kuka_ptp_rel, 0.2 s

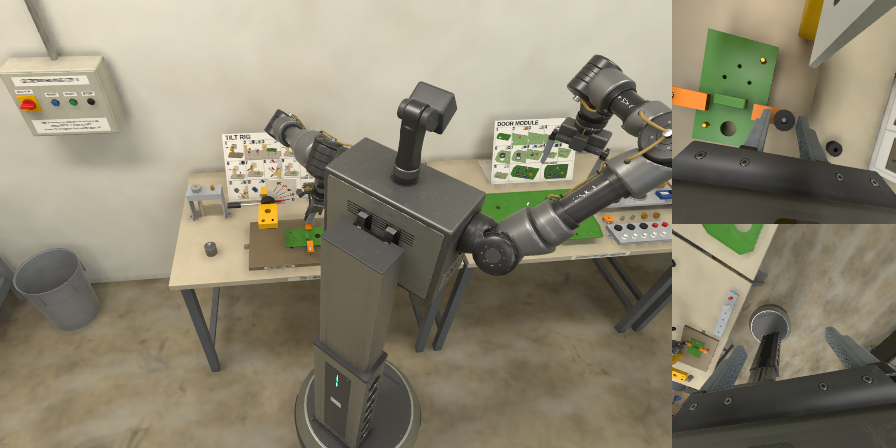R joints -23 147 57 110 -84 53 153, 409 -285 651, 0 0 -100, 0 -100 0, 110. L joints 58 64 -106 105 -70 -26 -92, 259 506 74, -24 24 -94, 70 71 0, 36. Torso joints 915. Base. Camera -694 -362 1341, 56 42 -71, 63 -78 3

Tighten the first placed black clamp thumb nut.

L: PTP_REL {A1 -1.47, A2 1.80, A3 4.01, A4 -5.00, A5 1.05, A6 9.96, A7 15.55}
SET_base({forward -0.1, left 0.0, turn_left 0.04})
